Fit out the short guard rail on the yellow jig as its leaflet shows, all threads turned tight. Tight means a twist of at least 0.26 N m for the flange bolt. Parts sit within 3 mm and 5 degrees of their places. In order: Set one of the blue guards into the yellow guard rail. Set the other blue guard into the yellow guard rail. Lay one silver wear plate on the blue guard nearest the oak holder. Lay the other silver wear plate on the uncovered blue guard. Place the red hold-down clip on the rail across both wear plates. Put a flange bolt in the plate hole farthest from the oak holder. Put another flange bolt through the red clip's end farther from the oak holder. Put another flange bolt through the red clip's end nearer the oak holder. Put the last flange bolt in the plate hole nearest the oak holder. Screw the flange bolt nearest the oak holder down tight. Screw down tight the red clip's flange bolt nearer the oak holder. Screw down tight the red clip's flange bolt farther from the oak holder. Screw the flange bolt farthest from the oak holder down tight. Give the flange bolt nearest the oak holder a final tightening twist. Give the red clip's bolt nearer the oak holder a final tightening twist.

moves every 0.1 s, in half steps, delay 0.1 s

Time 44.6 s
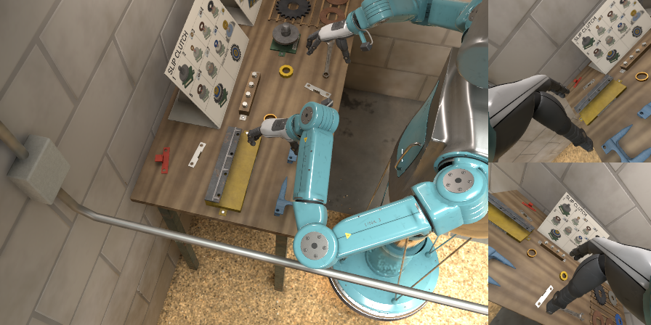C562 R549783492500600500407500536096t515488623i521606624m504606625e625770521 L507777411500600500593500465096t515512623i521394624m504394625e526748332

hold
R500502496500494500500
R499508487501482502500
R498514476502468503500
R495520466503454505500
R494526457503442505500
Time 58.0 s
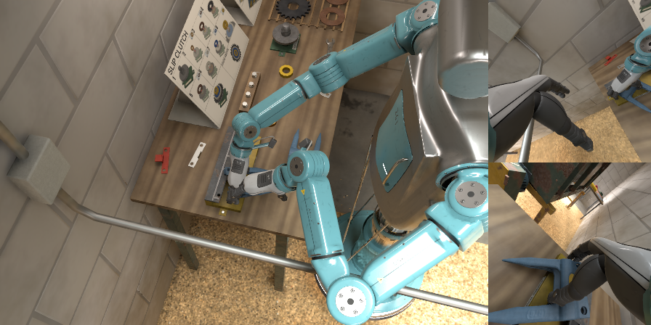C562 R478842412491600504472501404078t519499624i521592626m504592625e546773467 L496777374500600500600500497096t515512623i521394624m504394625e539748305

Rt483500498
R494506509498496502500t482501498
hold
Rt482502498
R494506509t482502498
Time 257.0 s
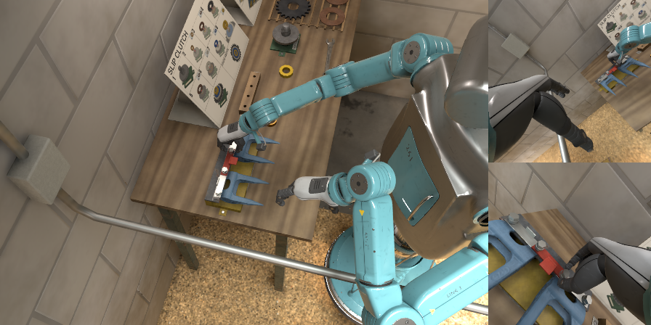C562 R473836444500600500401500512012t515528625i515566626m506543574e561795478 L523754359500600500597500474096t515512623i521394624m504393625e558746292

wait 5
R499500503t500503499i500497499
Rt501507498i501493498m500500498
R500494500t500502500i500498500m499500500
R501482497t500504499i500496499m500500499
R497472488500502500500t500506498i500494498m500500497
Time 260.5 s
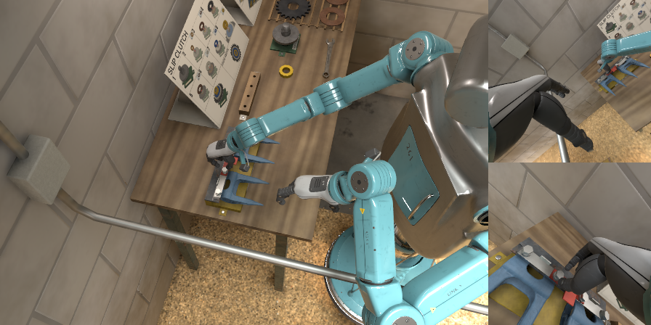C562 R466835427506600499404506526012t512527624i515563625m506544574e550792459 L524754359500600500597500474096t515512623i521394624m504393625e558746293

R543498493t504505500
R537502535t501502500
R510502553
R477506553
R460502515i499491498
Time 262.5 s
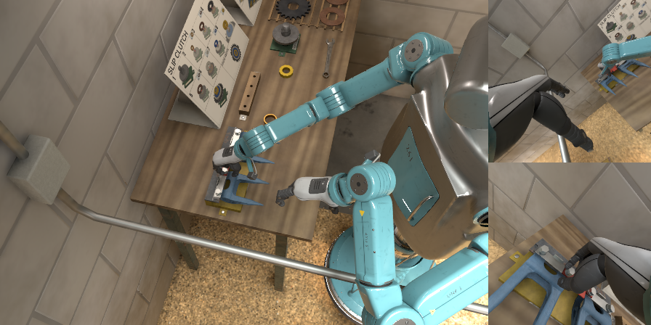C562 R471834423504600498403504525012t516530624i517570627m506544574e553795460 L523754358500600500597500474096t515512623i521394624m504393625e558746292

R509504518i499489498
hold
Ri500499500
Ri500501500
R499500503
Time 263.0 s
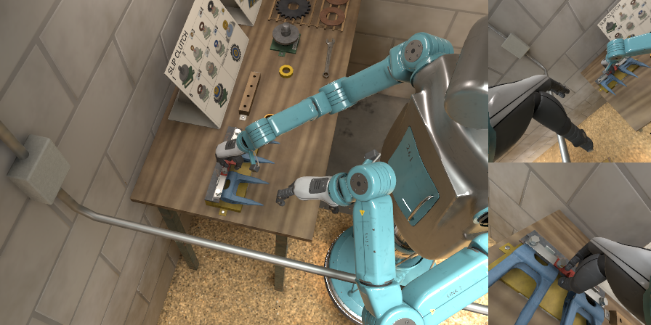C562 R473835428505600499404505526009t515529624i515563625m506544574e555796463 L523754358500600500597500474096t515512623i521394624m504393625e558746292

R478500506
R453500509
R456500481
R475500452
R511498450
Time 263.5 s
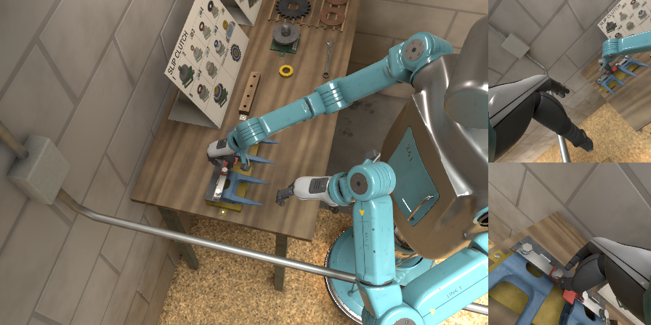C562 R466835428506600499404506526010t513529624i515564625m506544574e550792460 L523754359500600500597500474096t515512623i521394624m504393625e558746292

R540498467t509504500
R542502513
R526502550t501501500e522510550
R492502557
R462504551i498494499
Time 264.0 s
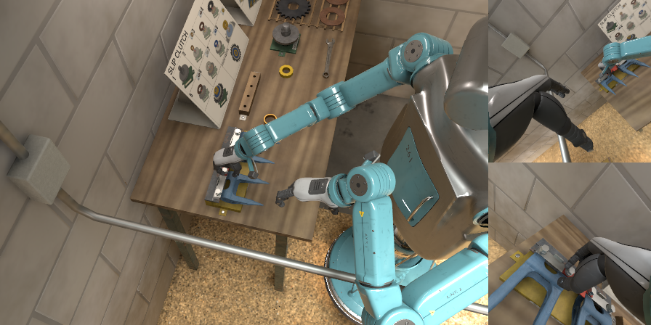C562 R472835423504600497403504524012t516529625i518569626m506544574e553795461 L523754358500600500597500474096t515512623i521394624m504393625e558746292

R461500492i499494499
R476500450i499499500
R511500448
R538498468
R541502516
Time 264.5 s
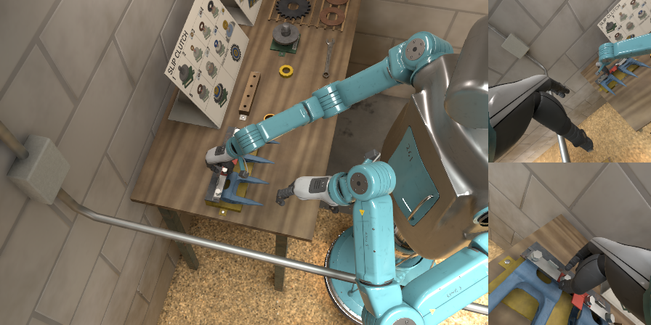C562 R467835422505600499403505526011t513527625i515564625m506544574e550792457 L523754358500600500597500474096t515512623i521394624m504393625e558746293

R526500550
R492504557i499497499
R466506541i499490498
R459498489
R474500450i500499500
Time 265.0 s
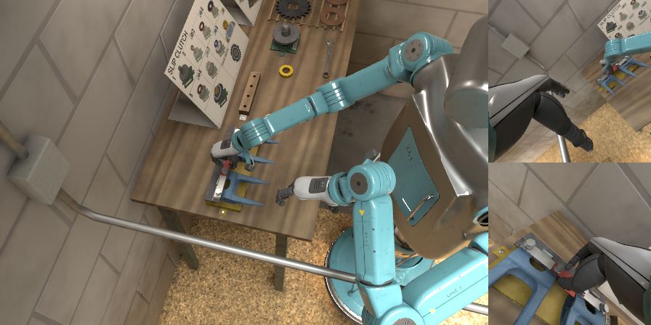C562 R468835430505600499403505526010t515529625i515565625m506544574e552794462 L524754359500600500597500474096t515512623i521394624m504393625e558746292

R509500449
R539498470
R544502517
R524500550
R490502558
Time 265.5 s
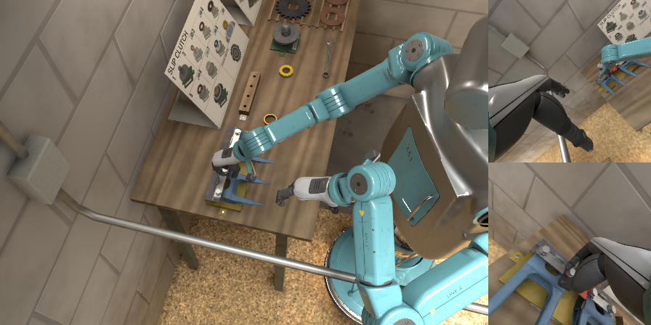C562 R471835422504600498403505525011t515529625i516566626m506544574e553795458 L523754358500600500597500474096t515512623i521394624m504393625e558746292

R465504548i499493499
R461500492i500495499
R474500450i500499500e472482460
R510500446
R538496468
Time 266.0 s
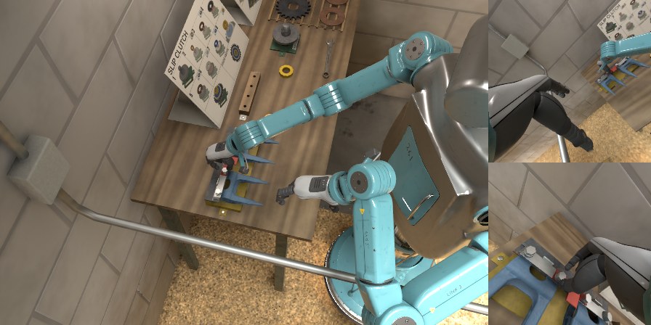C562 R466836426506600499404506526013t510525625i516564626m506544574e549792458 L524754359500600500597500474096t515512623i521394624m504393625e558746293

R543502515
R526500550
R492504557
R465506543i498491498
R460500490
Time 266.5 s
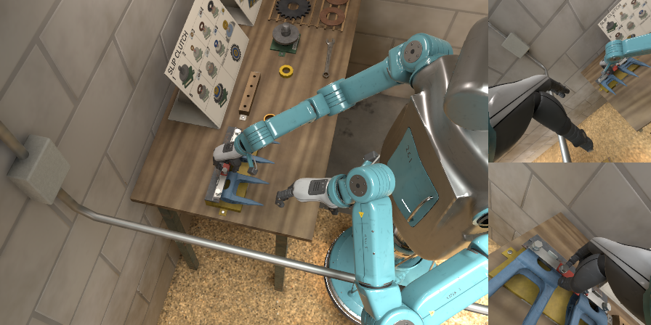C562 R471836428505600499403505525012t515529625i516568627m506544574e553795463 L523754358500600500597500474096t515512623i521394624m504393625e558746292

R474500450
R509500449i499500500
R539498470t505505499i500501500
R544502517
R524500550
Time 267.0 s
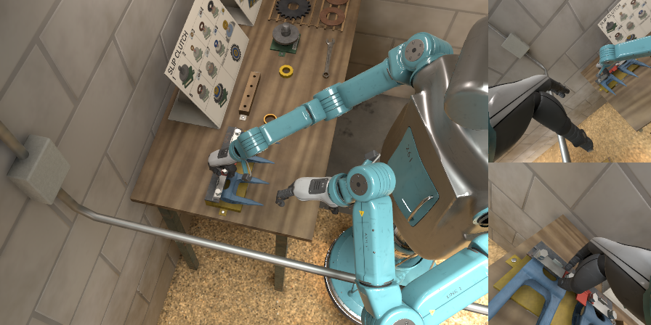C562 R469836421505600499403505526010t515529625i515564625m506544574e551794457 L523754358500600500597500474096t515512623i521394624m504393625e558746292

R492504557i499497499
R464506541t500499500i499490498
R459498489i499495499
R474498450i499499500
R509500449
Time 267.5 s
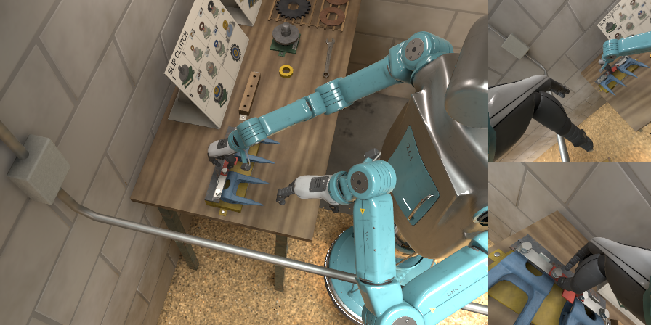C562 R466836428505600499404505526010t515529624i516564625m506544574e550793460 L524754359500600500597500474096t515512623i521394624m504393625e558746293

R539498470t504505500e518514505
R544502517
R528500549
R514502551i499497499
R512506534i499490498
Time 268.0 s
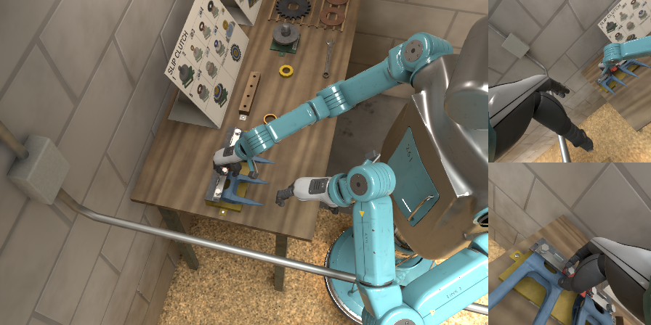C562 R471835424504600498403504524014t515529625i516573627m506544574e554795461 L523754358500600500597500474096t515512623i521394624m504393625e558746292

Ri500492499
Ri500498500
hold
Ri500501500
R489500505i500501500
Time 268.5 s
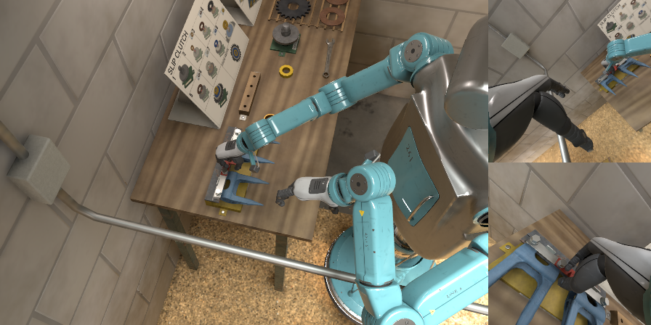C562 R473836428505600499404505526009t515530625i515563625m506544574e555795464 L523754358500600500597500474096t515512623i521394624m504393625e558746292

R464500508
R452500497
R463500465
R494500450
R527498456
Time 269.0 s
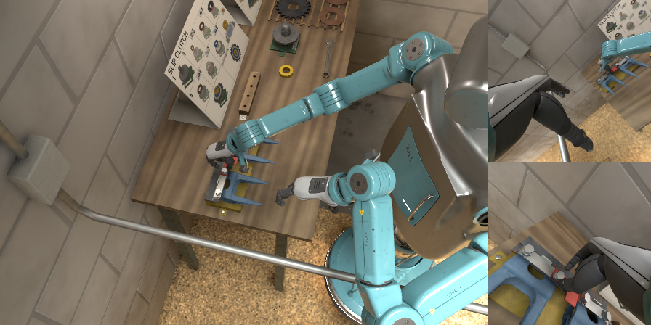C562 R466836427506600499404506526012t510527625i515564625m506544574e550792459 L523754359500600500597500474096t515512623i521394624m504393625e558746292

R542500491t506505499
R537502535t502501500
R510500553
R477504553t499499500i499495499
R460504519i499491498
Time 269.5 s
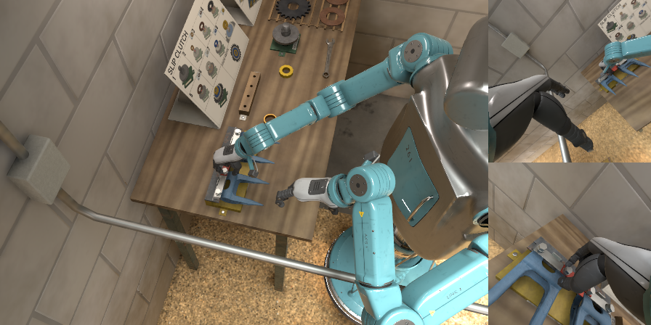C562 R471835426504600499403504525013t516529625i516572627m506544574e554795462 L523754358500600500597500474096t515512623i521394624m504393625e558746292

R465498468i499497500
R492500446i499500500
R527498456t504503500
R543498493
R535500536e526516545
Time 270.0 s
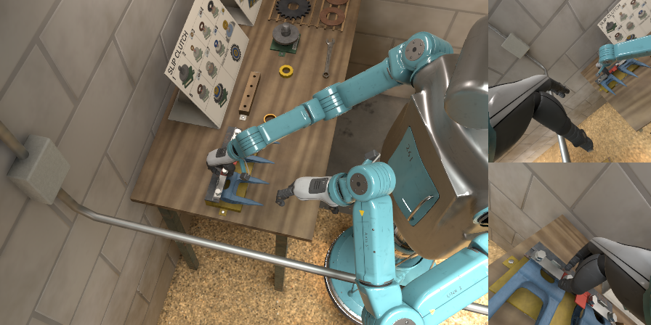C562 R468836422505600499403505526011t514528624i515564626m506544574e551793456 L523754358500600500597500474096t515512623i521394624m504393625e558746292

R508502554
R478506551i499493499
R461500512i500492498
R464498466i500498499
R490500447
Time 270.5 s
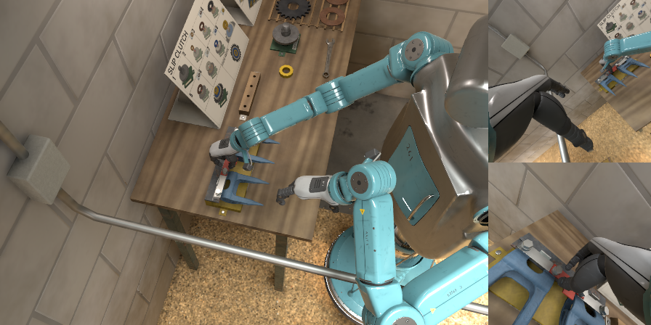C562 R467836429505600499404505526009t515530624i515564625m506544574e551793461 L524754359500600500597500474096t515512623i521394624m504393625e558746293

R526498457
R535500485500500504500
R514502520502500508500
R491502531502492508500
R491504522502474504500
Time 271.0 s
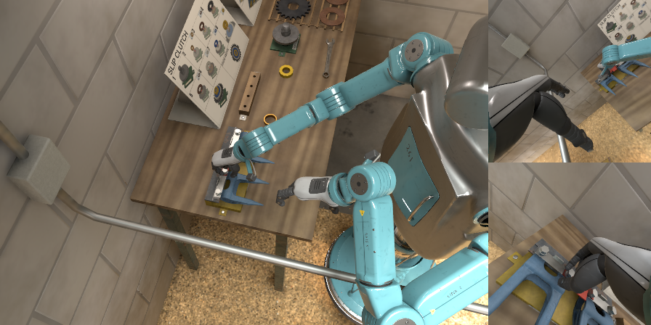C562 R470836423502600499403502525010t515529625i515565625m506544574e553795459 L524754359500600500597500474096t515512623i521394624m504393625e558746292

R497502508501466502500i500499501
R501498502
R500498500500494500500
hold
Ri500500499
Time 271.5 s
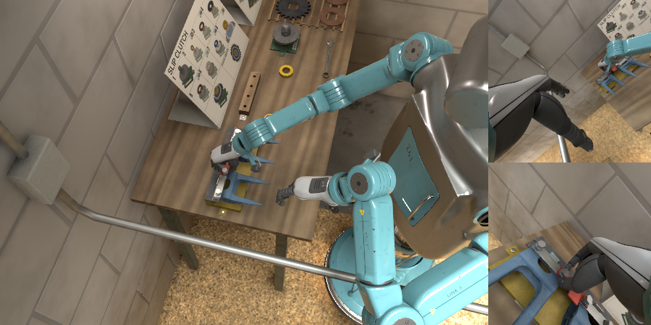C562 R469836426500600500400500508009t515530625i515564626m506544574e554794465 L524754359500600500597500474096t515512623i521394624m504393625e558746292

R500500500
hold
R500500500500494500500
R500500500500482500500
R500502500500466500500
R500502500500448500500
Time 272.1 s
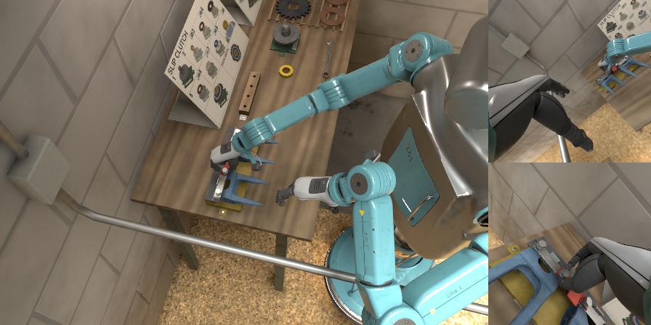C562 R468836426500600500400500502009t515530625i515564625m506544574e554794466 L523754359500600500597500474096t515512623i521394624m504393625e558746292

R500500500498440501500
R500498500498444501500
R498500501500454500500
R498500501500468500500
R500500500500482500500
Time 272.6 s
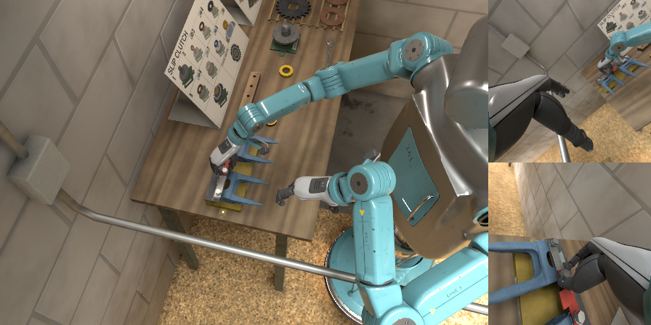C562 R468836426500600500411500455009t515530624i515564625m506544574e552789474 L524754359500600500597500474096t515512623i521394624m504393625e558746292

R501500502500492500500
hold
hold
hold
R500500500496496502500t500505500i500496500
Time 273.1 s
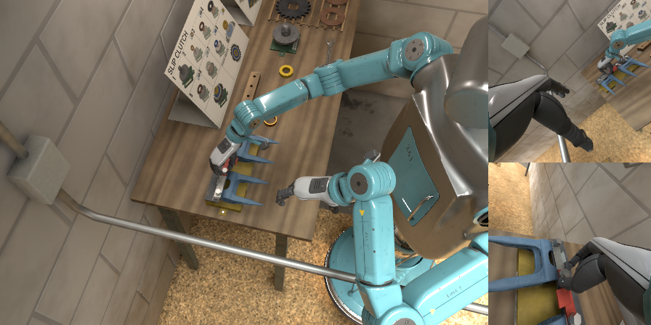C562 R468836426499600500415500448009t515530624i515564625m506544574e551788475 L523754359500600500597500474096t515512623i521394624m504393625e558746292

R502500499495494504500
Rt499505500i500496500
Rt500505500i500501500
Rt500505498i501494498
Rt502516494i503483494m500500497
Rt503526488i505473488
Rt503528487i505471486m500500497
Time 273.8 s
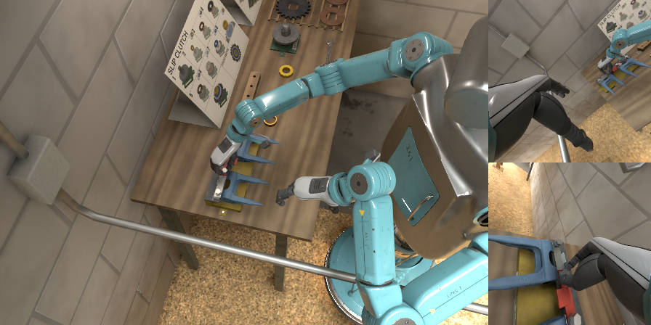C562 R468836426498600498416497446001t515536624i516560625m506544573e552789476 L523754359500600500597500474096t515512623i521394624m504393625e558746292

Rm500500497
Rm500500497
R501500497500506500500m500500497
R501500497500522500500i504471486m500500497e504504498
R501500497500532500500
R499500498500536500500t504527487m500500497
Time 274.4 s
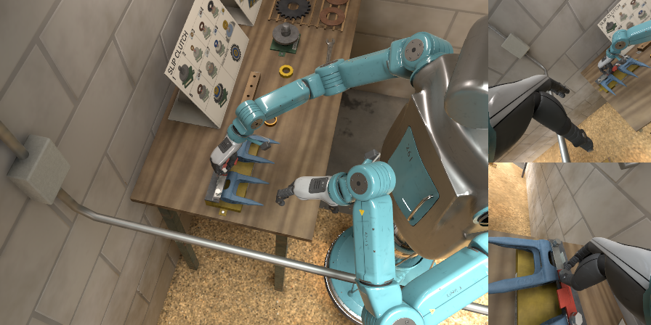C562 R468836426497600498412497452000t515537624i517560625m506544568e552789475 L523754359500600500597500474096t515512623i521394624m504393625e558746292

R500500500500538500500
R500500500500538500500t507528487i505473487m500500497
R500500500500538500500
R499500503500538500500
R500500504502536499500t511528487i505473487m500501499
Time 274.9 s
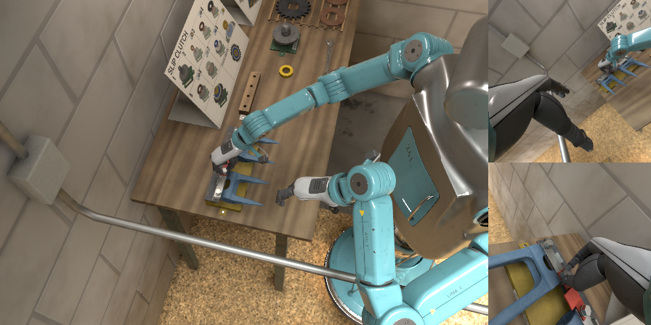C562 R468836425497600499401497485000t510536623i516559625m506544564e554793470 L523754358500600500597500474096t515512623i521394624m504393625e558746292

R500500504502532499500
R500500504502528499500
R500500504502524499500t514528487
R500500504502522499500
R502500504500522500500
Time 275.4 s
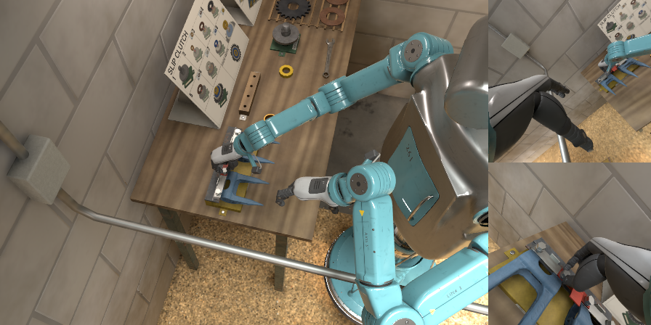C562 R468836425497600500401497512000t509537623i518558625m506545563e555795464 L523754358500600500597500474096t515512623i521394624m504393625e558746292

R502500504500522500500t516529487
R502500504502520499500
R501500502502518499500
R501500502502512499500
R501500502500508500500t516529486
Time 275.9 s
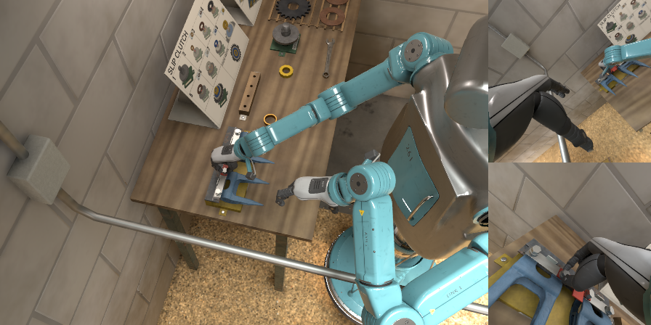C562 R468836425497600500405497531000t510536623i518559625m506545563e554796459 L523754359500600500597500474096t515512623i521394624m504393625e558746292

R501500502500508500500
R501500502502508499500
R501500502502508499500
R501500502500510500500t517530486
R501500502499516498500
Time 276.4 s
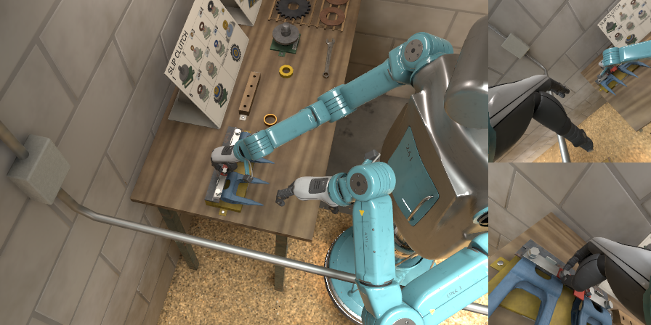C562 R468836425497600501407497537000t510536623i518558625m506545563e554796456 L523754359500600500597500474096t515512623i521394624m504393625e558746292

R501500502499518498500t518530485
R501500502502514499500
R501500502502510499500
R501500502500508500500
R502500504500508500500
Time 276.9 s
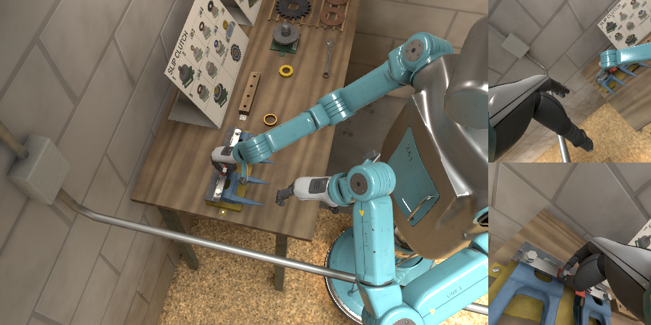C562 R468836425497600501412497548000t510536623i519558625m506545563e553795453 L523754358500600500597500474096t515512623i521394624m504393625e558746292

R502500504500508500500
R501500502502508499500
R502500504502508499500
R502500504500510500500
R502500504499510498500
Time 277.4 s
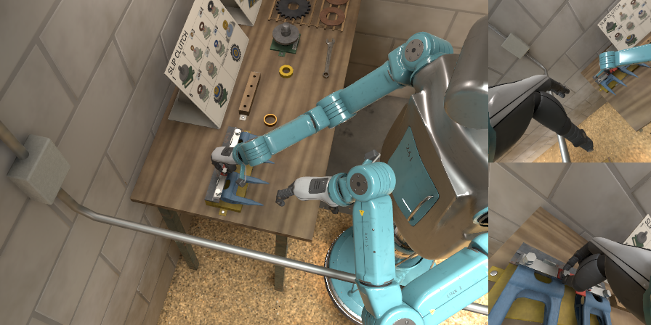C562 R468836425497600502415496553000t509537623i519558625m506545563e553795451 L523754358500600500597500474096t515512623i521394624m504393625e558746292

R502500504501508497500
R502500504502508499500
R502500504500510500500
R502500504500510500500
R502500504502510499500
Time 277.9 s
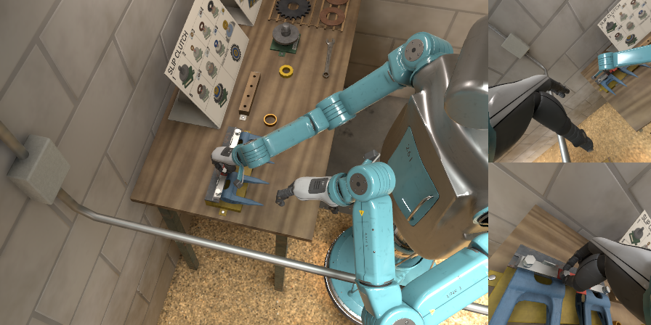C562 R468836425497600501419497558000t508537623i519558625m506545563e552795449 L523754358500600500597500474096t515512623i521394624m504393625e558746292

R502500504501508497500
R502500504501508497500
R502500504500510500500
R503500505500514500500
R503500505501518497500
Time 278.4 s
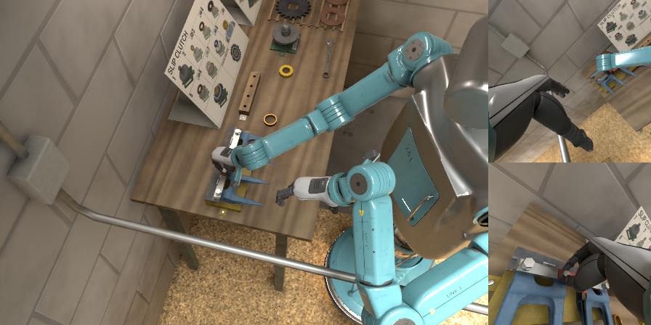C562 R468836425497600502423497564000t507537623i519558625m506545563e551794447 L523754359500600500597500474096t515512623i521394624m504393625e558746292

R502500504501522497500
R504500503502524499500
R504500505502524499500
R504500505499522498500
R502498499498518501500
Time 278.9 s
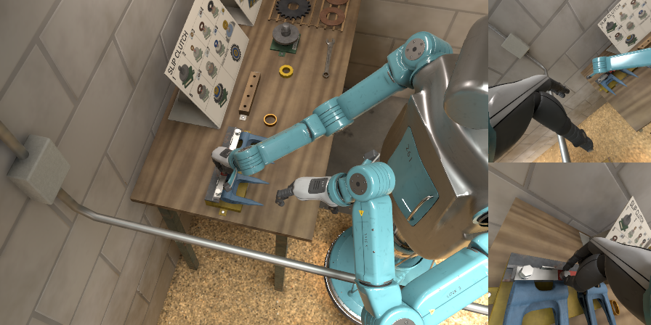C562 R468836426498600503436496576000t507538623i519557624m506545563e549792442 L523754359500600500597500474096t515512623i521394624m504393625e558746292

R493498490498512501500t518526486i503478489
R487496486498508501500t504523489i504480489
R487496486499506503500i504480490
R487496486499504503500
R489496486498504501500i504479489
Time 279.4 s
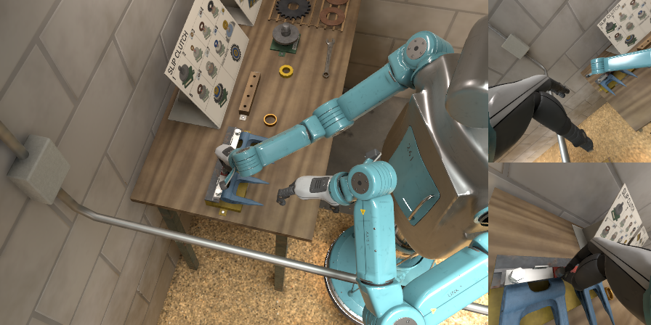C562 R470837427499600504446497584000t512544621i517552623m506545563e548791440 L524754359500600500597500474096t515512623i521394624m504393625e558746292

R489496486498502501500t507521490
hold
hold
R497502499500500500500
Ri504478489
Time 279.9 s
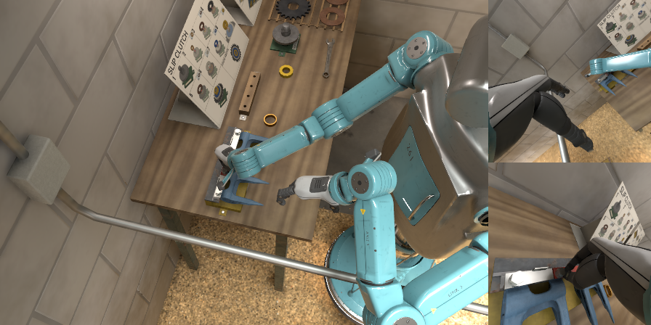C562 R470837427500600504449496586000t510546620i517552623m506545563e547790439 L524754359500600500597500474096t515512623i521394624m504393625e558746292

hold
hold
Rt508520490i504478488
R500500500500500500500t508521490
hold
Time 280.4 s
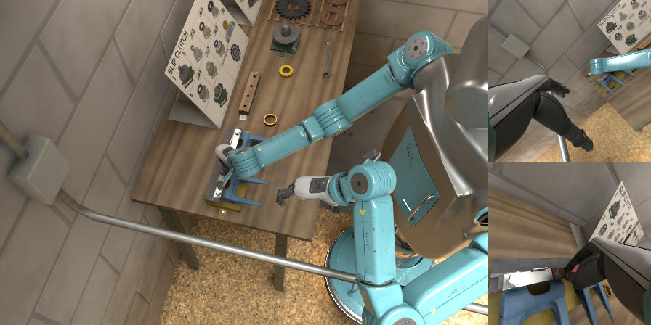C562 R470837428500600504450496586000t510546621i517551623m506545563e547790439 L524754359500600500597500474096t515512623i521394624m504393625e558746292

Rt507520490i504480489
Rt507520489
Rt507519489i505481489
Rt506510494i504489494m500500502
Rt504493500i501505501m500499504
Rt503481503i500516504m500497509
Rt502479504i496519504m500498508
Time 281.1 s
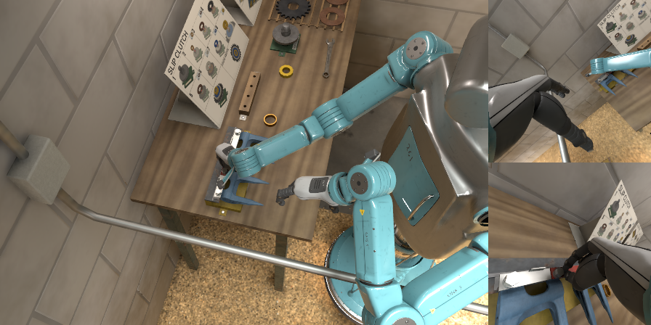C562 R470837429500600505450496586000t512544620i521552623m506544566e548790439 L524754359500600500597500474096t515512623i521394624m504393625e558746292

Ri497512502m500500506
R499500498500498500500t501495501i498503500m500501503
R495500494496484502500t501499501i498499500
R491498486496470502500t501501502i498498500
R493498490497456499500
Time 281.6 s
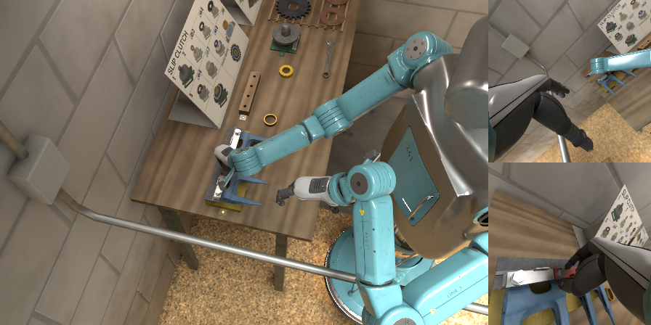C562 R469836427499600503443497582013t514527623i517567626m506543574e548791440 L524754359500600500597500474096t515512623i521394624m504393625e558746292

R496500495499442498500t501502501
R499500503499428498500
R501500502499418498500
R501500502499416498500
R501500502497420499500e506494577
